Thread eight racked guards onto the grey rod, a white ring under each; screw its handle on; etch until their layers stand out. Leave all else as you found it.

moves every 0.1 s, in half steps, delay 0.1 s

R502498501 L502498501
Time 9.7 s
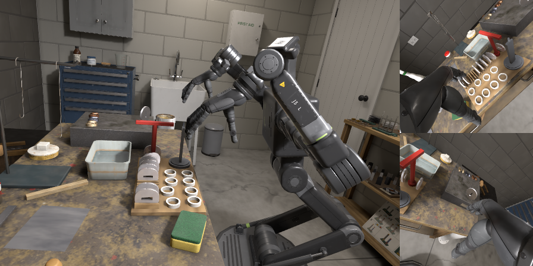C518 R507553512500600500400500506096t515488623i521606624m504606625r487607622l472604602e534511591 L517553410500600500600500494096t515512623i521394624m504394625r487393622l472396602e595558390

R503492507 L502492504
R503484514 L502484508
R506472532 L502468520
R509460550 L502456534
R512456576 L502452555
R515460598 L502458577
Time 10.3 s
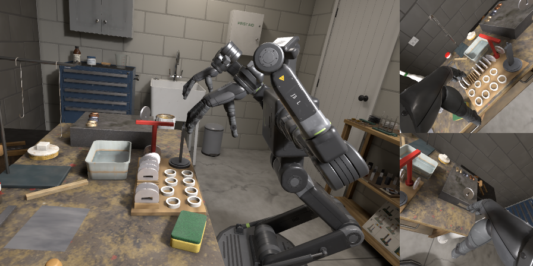C518 R508549517500600500400500506096t515488623i521606624m504606625r487607622l472604602e536510595 L517549413500600500600500494096t515512623i521394624m504394625r487393622l472396602e592554390

R518476619 L502470600
R522488633 L502484616
R522496640 L501494625
R523498643 L500498629
R523498643e571540618 L502498623e452444520
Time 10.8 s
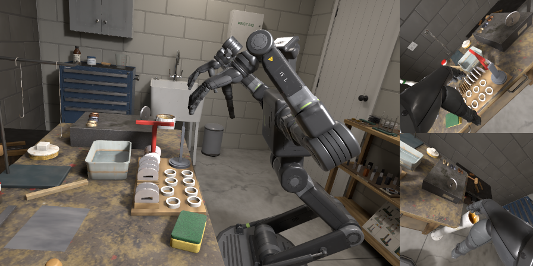C518 R511543545500600500400500505096t515488623i521606624m504606625r487607622l472604602e544513621 L517543436500600500600500494096t515512623i521394624m504394625r487393622l472396602e585543392

R523500643e579546612 L502498611
R524498641e586552604 L502498588
R522498640e592556594 L502498562
R521498637 L502496534
R520500627
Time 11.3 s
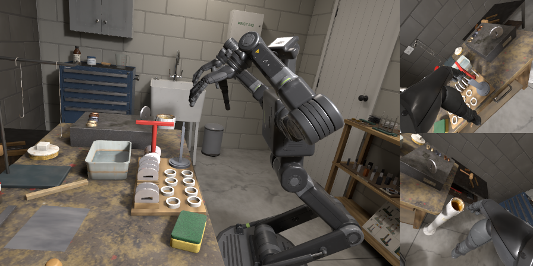C518 R516543580500600500400500505096t515488623i521606624m504606625r487607622l472604602e563525648 L516543460500600500600500494096t515512623i521394624m504394625r487393622l472396602e574531397

R517498602 L501498503
R512498573
R506498539
R504498517
L501498498
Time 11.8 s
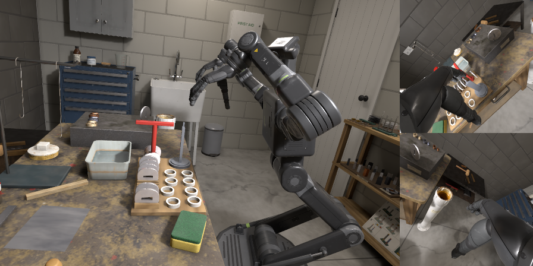C518 R519543602500600500400500505096t515488623i521606624m504606625r487607622l472604602e578535659 L516543462500600500600500494096t515512623i521394624m504394625r487393622l472396602e574530398

hold
hold
R500498500
hold
hold
L503496499
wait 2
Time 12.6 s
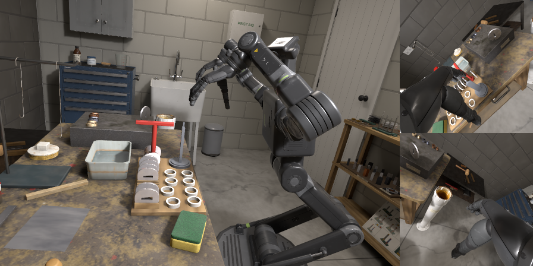C518 R519543603500600500400500506096t515488623i521606624m504606625r487607622l472604602e578535659 L516543462500600500600500494096t515512623i521394624m504394625r487393622l472396602e574530398

hold
hold
B499505501
B498513503
B496522506
B494530508
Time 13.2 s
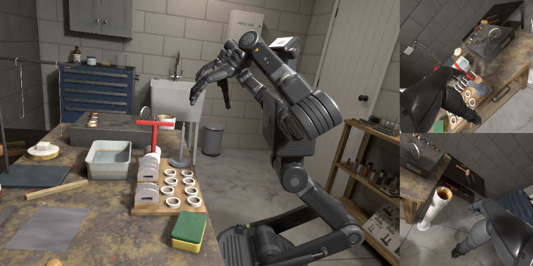C518 R519544602500600500400500505096t515488623i521606624m504606625r487607622l472604602e578535657 L517542462500600500600500495096t515512623i521394624m504394625r487393622l472396602e574530395

B492538510
B491545511
B490551513
B489558515
B487562516
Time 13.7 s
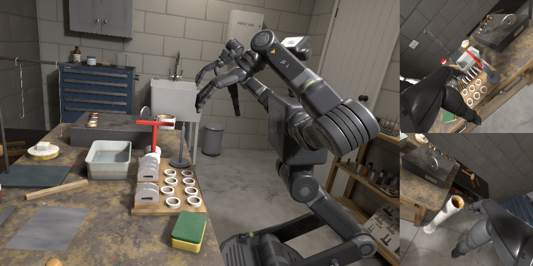C518 R519544576500600500400500501096t515488623i521606624m504606625r487607622l472604602e576535635 L522542436500600500600500498096t515512623i521394624m504394625r487393622l472396602e582530374

B486566517
B486569518
B486570519
B486572519
B486571518
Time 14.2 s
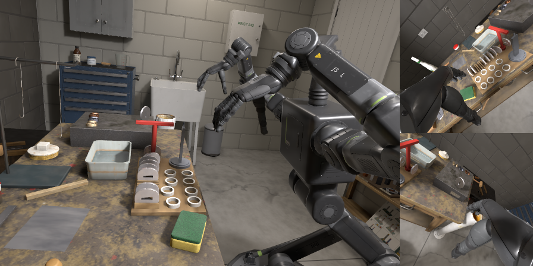C518 R522543536500600500400500495096t515488623i521606624m504606625r487607622l472604602e575535598 L534542396500600500600500505096t515512623i521394624m504394625r487393622l472396602e597530337

B486569518
B486567518
B487562516
B488558515
B490552514
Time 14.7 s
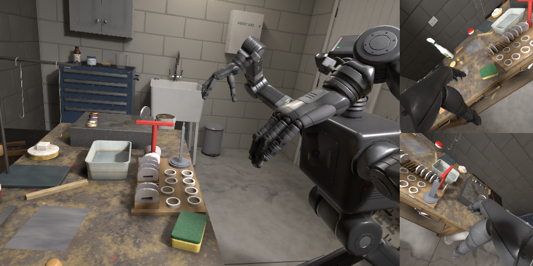C518 R527543497500600500401500489096t515488623i521606624m504606625r487607622l472604602e577535560 L547543358500600500599500510096t515512623i521394624m504394625r487393622l472396602e615530301

L500498506 B491546512
B492539510
B494531508
B496523506
B498514503
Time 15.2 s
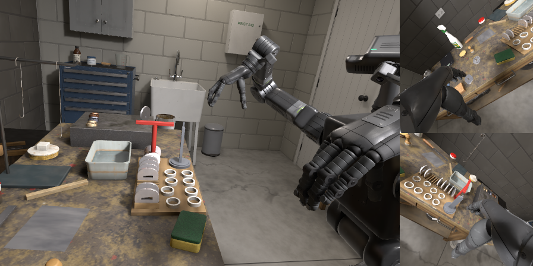C518 R532543467500600500401500485096t515488623i521606624m504606625r487607622l472604602e579536536 L559543330500600500599500515096t515512623i521394624m504394625r487393622l472396602e628529279

hold
hold
hold
hold
hold
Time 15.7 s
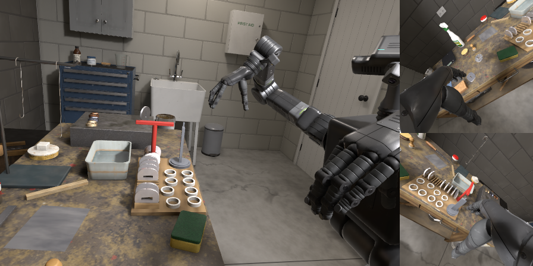C518 R533544464500600500401500484096t515488623i521606624m504606625r487607622l472604602e579536532 L560543327500600500599500515096t515512623i521394624m504394625r487393622l472396602e629529276

hold
hold
hold
hold
Rm500498500
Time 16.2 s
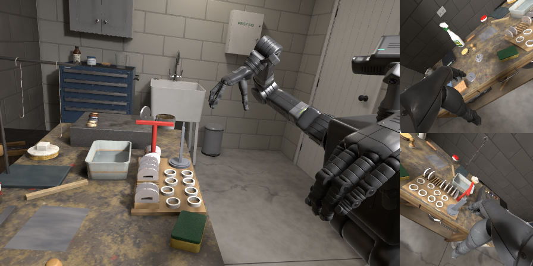C518 R533543464500600500401500484096t515488623i521606624m504606625r487607622l472604602e579535532 L560543326500600500599500516096t515512623i521394624m504394625r487393622l472396602e630530275

Ri498500500m500481499r500489501l500498501
Ri496500500m500456485r500458494l502476507
Ri495500500m502445462r502436467l506446496
Rm502458456r503449447l507439468
Ri498500500m502482468r502476456l504462454
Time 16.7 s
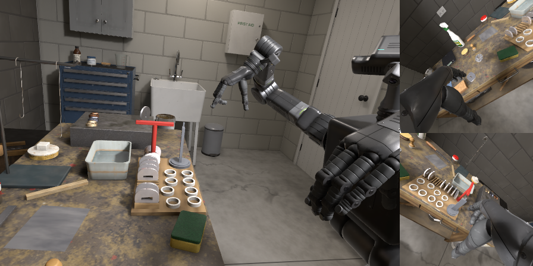C518 R533543464500600500401500484076t515488623i517605624m505553600r488550603l476563606e579535532 L560543326500600500599500516096t515512623i521394624m504394625r487393622l472396602e630530275

Rl502488463
Rm500499494l500500483
Rm500500496r500501495l501500494
Rr500501496 E491500
E468500
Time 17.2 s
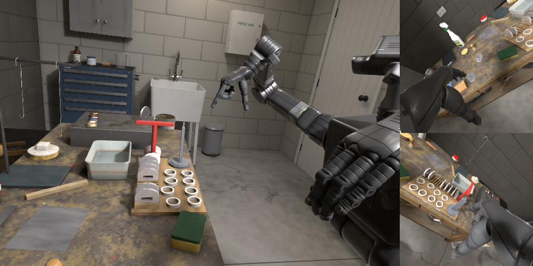C518 R533543464500600500401500484072t515488623i516605624m506544575r490540568l479539560e579535532 L560543326500600500599500516096t515512623i521394624m504394625r487393622l472396602e630530275

E434501
E400501
E373502
E360502
E361502
